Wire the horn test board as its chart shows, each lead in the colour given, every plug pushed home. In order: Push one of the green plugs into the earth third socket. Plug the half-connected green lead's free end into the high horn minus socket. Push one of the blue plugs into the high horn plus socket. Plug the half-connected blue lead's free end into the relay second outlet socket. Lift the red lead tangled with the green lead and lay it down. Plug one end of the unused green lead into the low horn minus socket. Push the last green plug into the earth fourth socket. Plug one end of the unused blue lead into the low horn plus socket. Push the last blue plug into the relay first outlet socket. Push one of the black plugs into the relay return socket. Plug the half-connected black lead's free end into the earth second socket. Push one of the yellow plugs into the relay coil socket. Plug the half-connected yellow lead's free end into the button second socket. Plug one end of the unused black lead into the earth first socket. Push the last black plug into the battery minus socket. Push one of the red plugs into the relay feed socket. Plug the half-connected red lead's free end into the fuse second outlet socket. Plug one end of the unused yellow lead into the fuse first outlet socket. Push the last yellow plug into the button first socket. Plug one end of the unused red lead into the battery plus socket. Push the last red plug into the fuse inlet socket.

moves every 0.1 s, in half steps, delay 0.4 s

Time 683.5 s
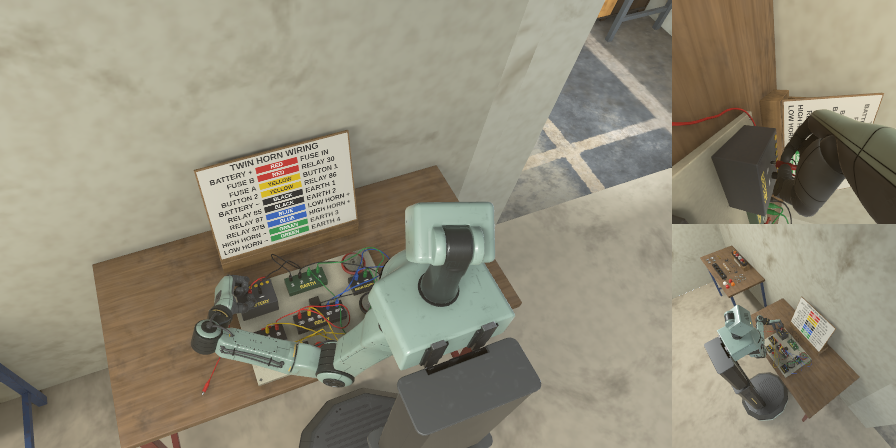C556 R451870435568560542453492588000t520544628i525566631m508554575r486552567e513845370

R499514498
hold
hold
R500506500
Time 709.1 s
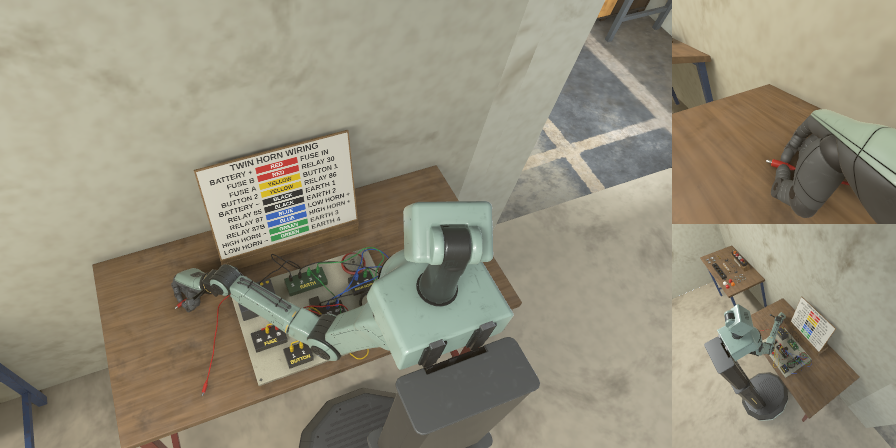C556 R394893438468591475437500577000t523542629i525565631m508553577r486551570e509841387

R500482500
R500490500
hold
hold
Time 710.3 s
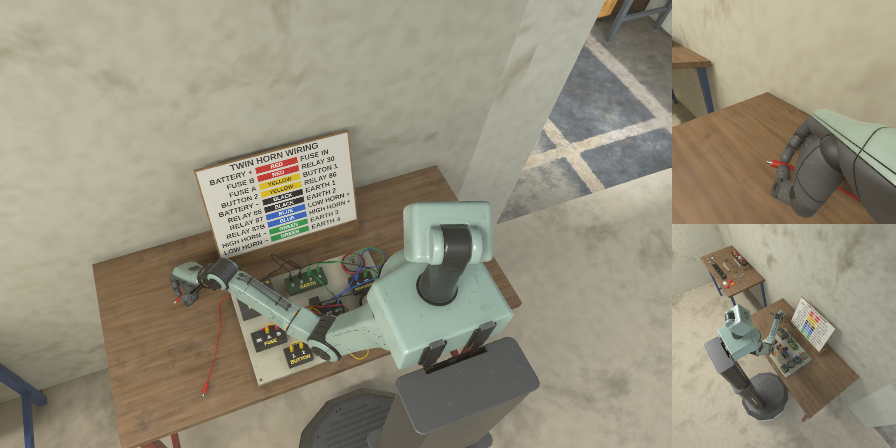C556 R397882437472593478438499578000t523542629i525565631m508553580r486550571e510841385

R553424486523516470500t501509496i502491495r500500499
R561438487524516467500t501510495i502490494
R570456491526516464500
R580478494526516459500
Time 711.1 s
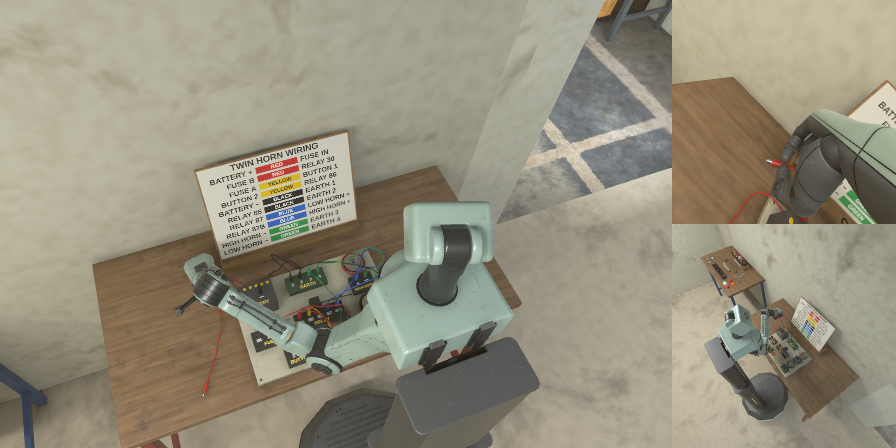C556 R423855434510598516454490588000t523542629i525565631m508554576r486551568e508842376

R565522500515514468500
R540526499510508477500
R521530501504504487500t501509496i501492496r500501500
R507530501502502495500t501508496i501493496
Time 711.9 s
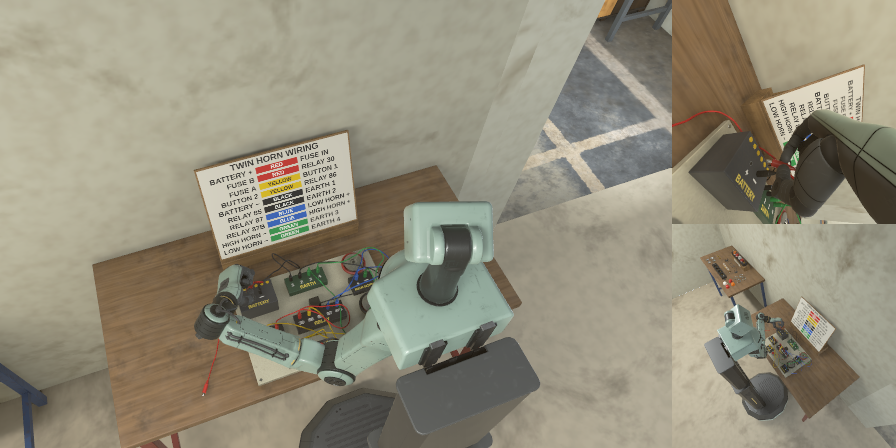C556 R453862434556576532466486593000t523542629i525565631m508554576r486552567e515845371

hold
hold
hold
R502504504492500506500
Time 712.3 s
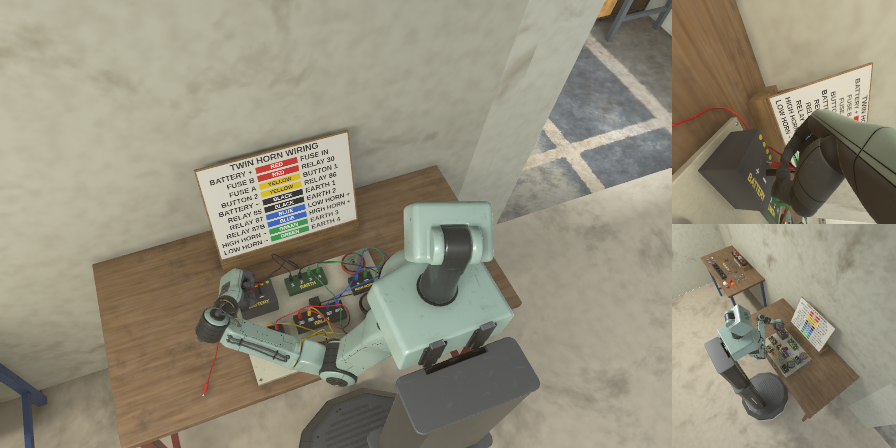C556 R453866434556576533466486593000t523542629i525565632m508554576r486552568e516845371

R501510506485500510500
R502510508
R504508507496498502500
R505508504
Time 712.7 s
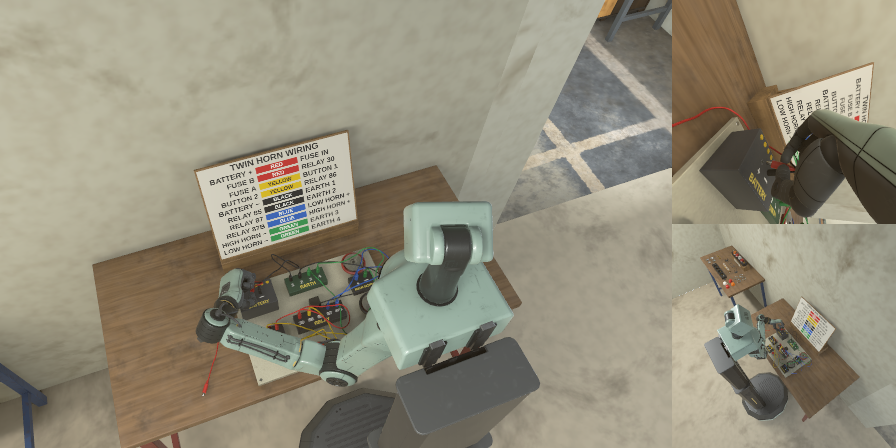C556 R453866434556577532466486593000t523542629i525565631m508554576r486552568e516846371

R504506503
R504504503
hold
R501502502
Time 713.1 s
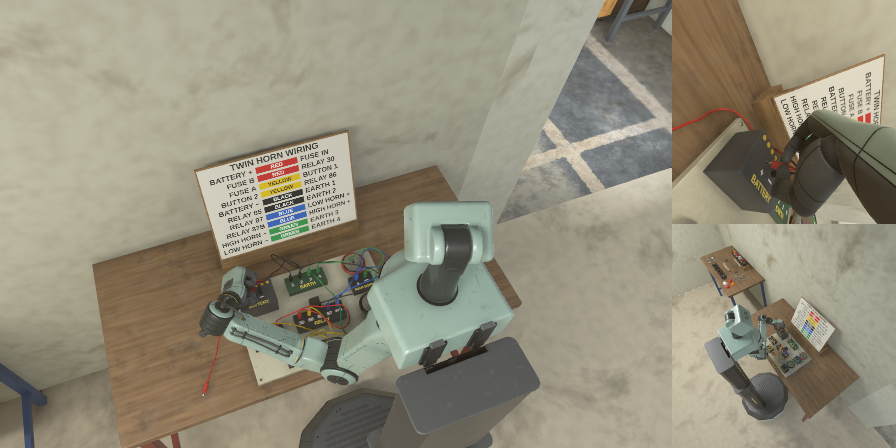C556 R453868436553581527465491593000t523542629i525565631m508554576r486552568e517846372

hold
R495500498503502494500
R491500496506502486500
R487502493508502480500
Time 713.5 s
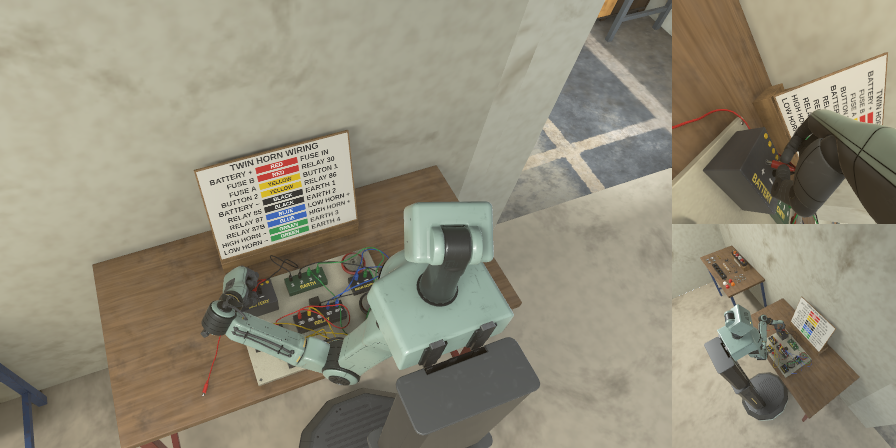C556 R454869436552581527465491593000t523542629i525565631m508554576r486552568e518846372

R487502493508502480500
R488502495506502481500t501506497i501494496
R489504497505502484500t501507497i501493496
R492502497503500489500i502492495
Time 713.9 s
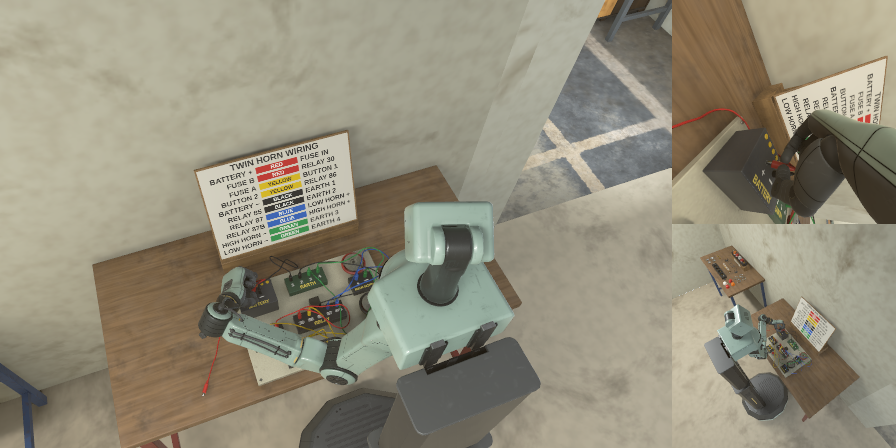C556 R453869436558576529466490593000t523542629i525565631m508554576r486552568e513845372

Rt502509496i502491495
R500502500500500500500i502490494
R500502500t502510495
hold
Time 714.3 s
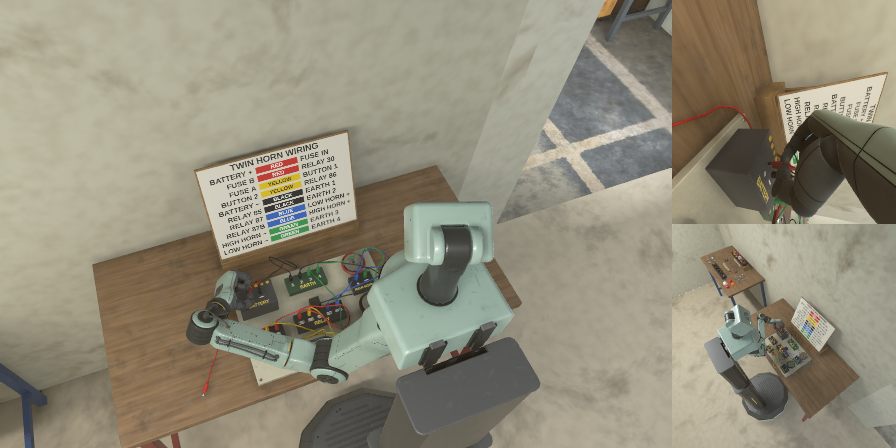C556 R451868435568566532466490593000t522542629i525565631m508554576r486552568e508843372

Rt503513494i503488492r500499500
Rt504520489i504481487m500500501r500499501
Rt504523486i504478483
R503502501t504524486i503477483
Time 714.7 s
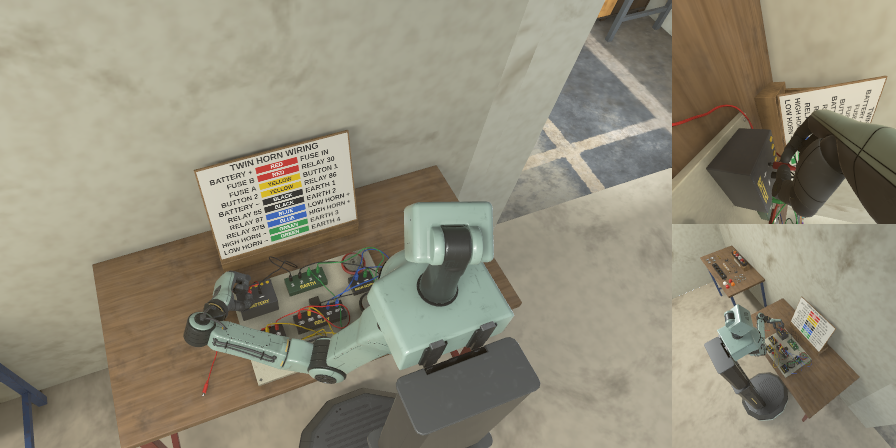C556 R451868435569565532466490593000t522542629i525565631m508554576r486552568e508843372

R504500503t505523487i504478484m500500499r500501499
R504500503t504518490i504481487m500501498r500501498
R504502503501500497500t504514493i503485490m500501497
R502502499t503511495i502488492m500500499
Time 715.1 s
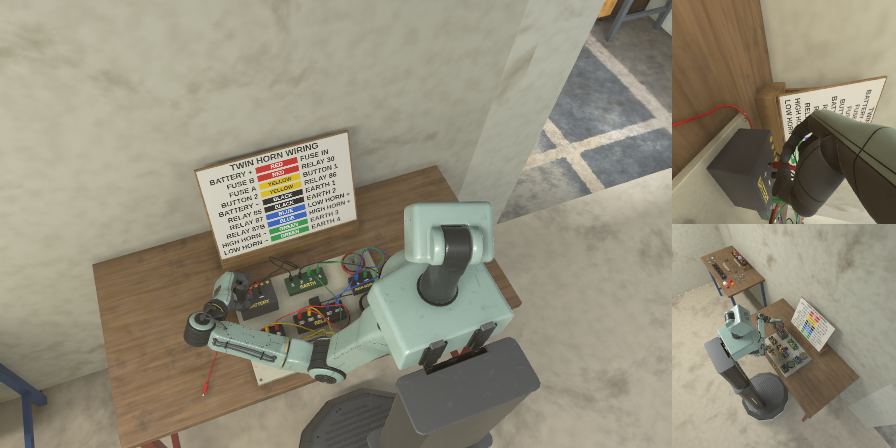C556 R451869434569565532466490593000t522542629i525566632m508554577r486551568e508843372

R501502497500500500500t503513494i503487492
R499502498t503515492i503485490m500500501
R498504501499500503500t504517491i504482488r500500501
Rt504520489i504480486
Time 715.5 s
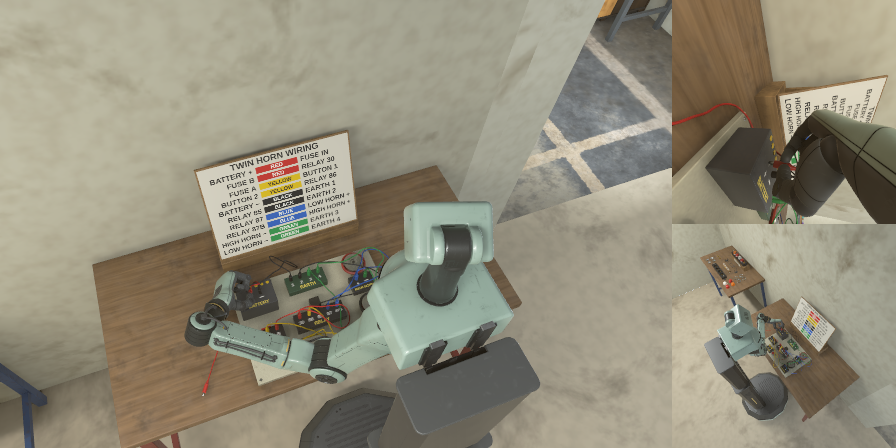C556 R451869435569565532465491593000t522543629i525565632m508555574r486552567e508843372

R500506500t505522487i505478484
Rt505524486i505477483
R499508498
hold
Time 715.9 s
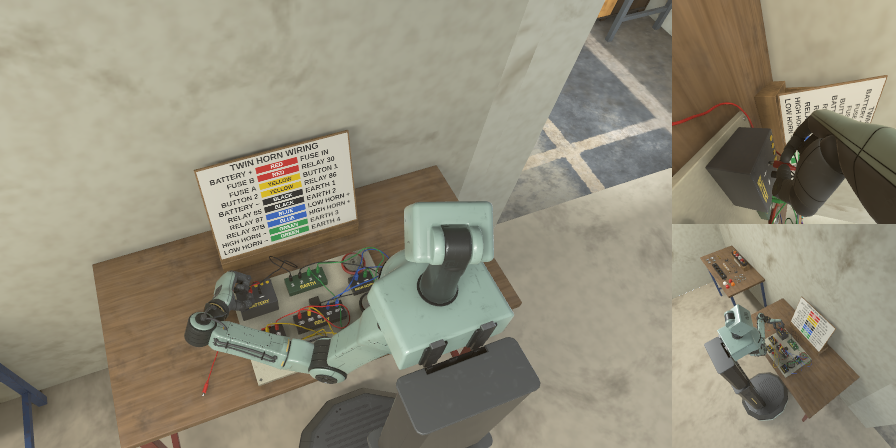C556 R451869435568566532466490593000t522543629i525565632m508554575r486552567e509843372

hold
hold
R500504500
R500500500499500498500
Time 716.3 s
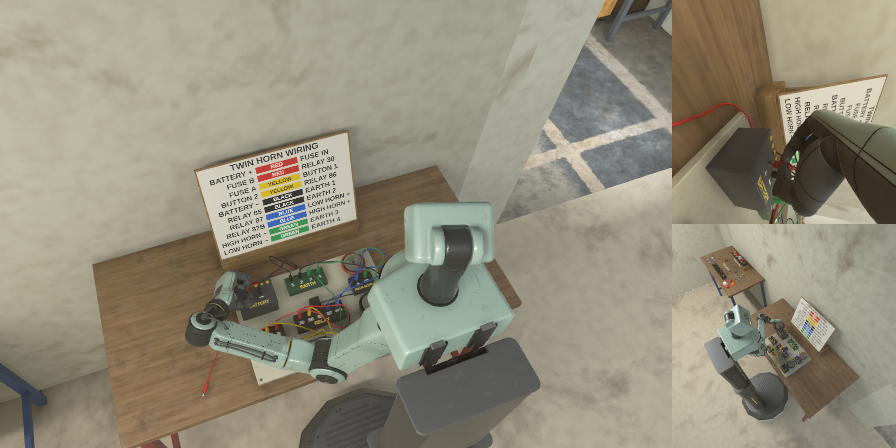C556 R451869435568566532466490593000t522543629i525565632m508554575r486552567e509843372

R498500501502500495500
R498500501503500489500
R500502500503502489500t505521488i505478484
R500502500504502491500i505479484
Rt505517491i504482488m500500499r500500499
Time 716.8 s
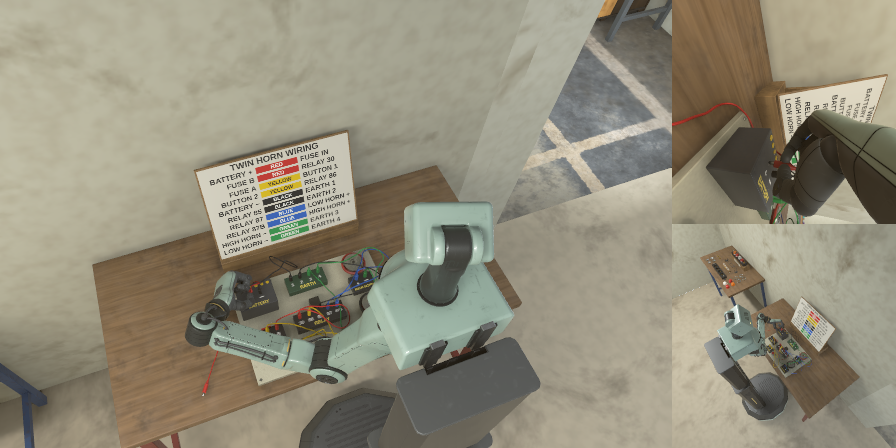C556 R451869435569565532466491593000t522543629i525565632m508554575r486552567e508843372

R502502499501500497500t504512494i503486491m500500498r500501498
Rt504511495i503488492m500500499r500500499
R500502500t504512494i503487491m500500501
R500504500498500501500t503515493i502484489r500499501
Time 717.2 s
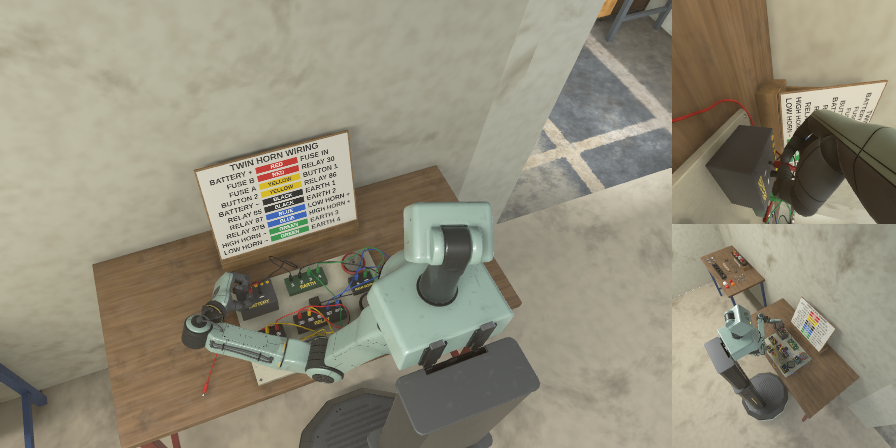C556 R451869435574559533466490593000t522543629i525565632m508554575r486552567e506842372

Rt504518491i501482487
R500502500t503514493i502486491
Rt503513493i503487492
Rt503515492i503485490
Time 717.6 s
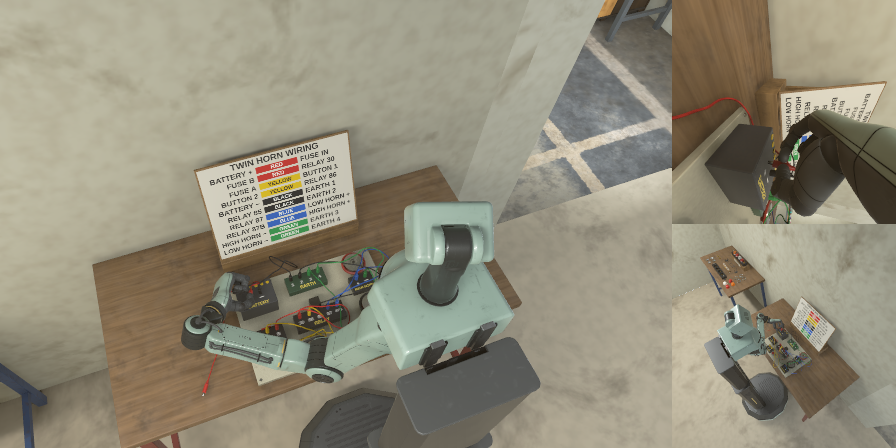C556 R451869435574559533466491593000t523542629i527565632m508554575r486552566e506842372

Rt503518490i503482487
Rt504516491i504484489
R498502501495500496500t504519489i504482487
R496502502490500489500t504521488i505480486
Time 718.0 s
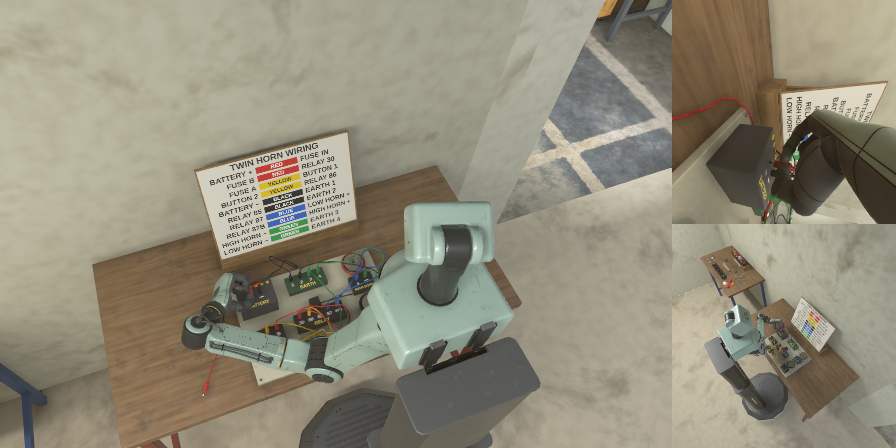C556 R452869435574559533466491594000t523542630i525565632m508554575r486552567e506842372

R496502502488500486500t504523486i505478484
R496504502488500486500t504524485i505477483
R499504498493500490500
hold
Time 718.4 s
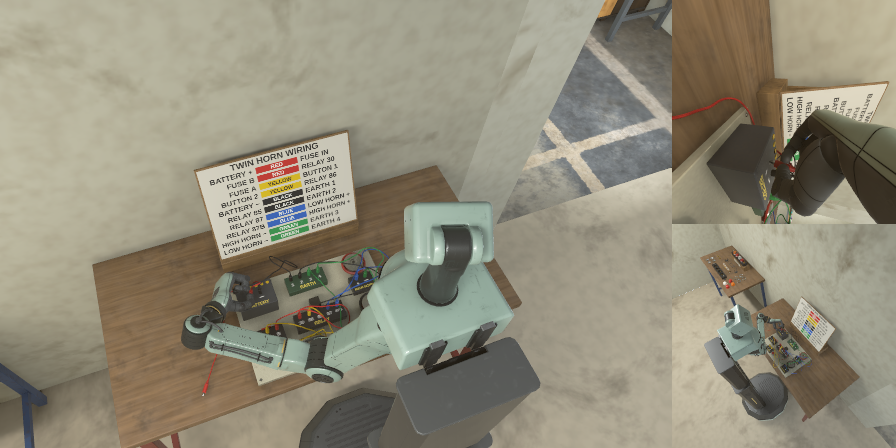C556 R452869435575558531466494594000t523543629i525565631m508554575r486552567e505841373

R499504498
R499504498501500502500
hold
hold
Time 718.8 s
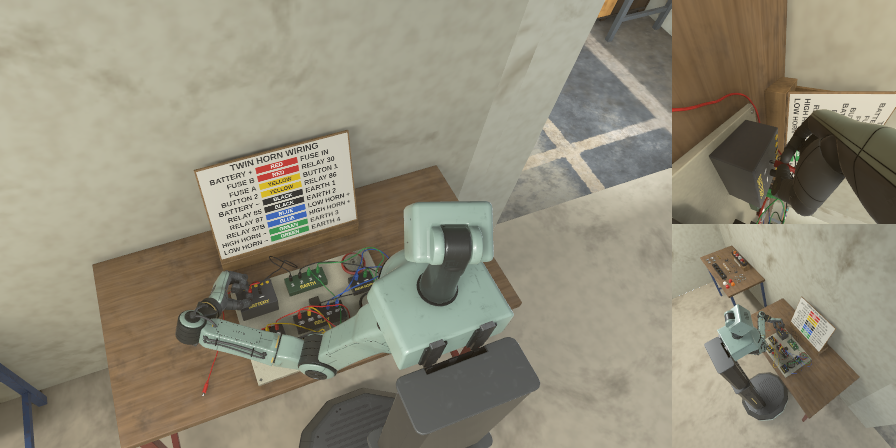C556 R451869435580553528465502594000t523543629i525565632m508554575r486552567e502840374

R500504500496500497500
R499502498494500492500
R501504497492500488500
R502504499491500487500
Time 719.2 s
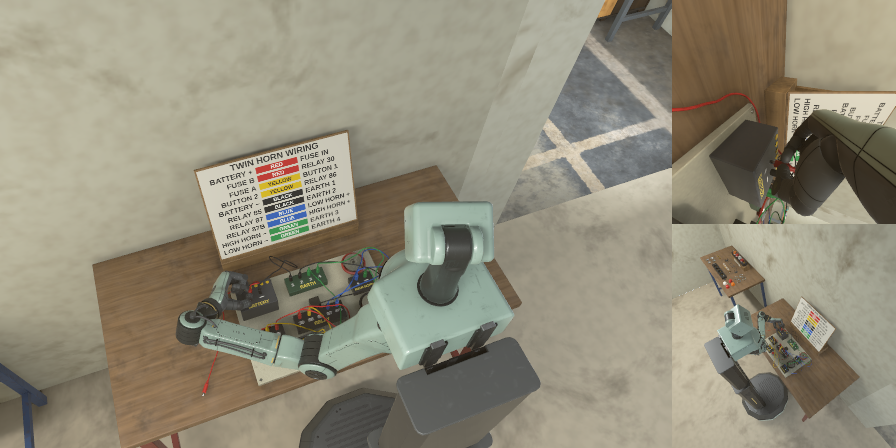C556 R451869435579554528466502594000t523543629i525565632m508554575r486552567e502840374

R503504496493500490500
R502504495495500494500
hold
R503504496498498501500
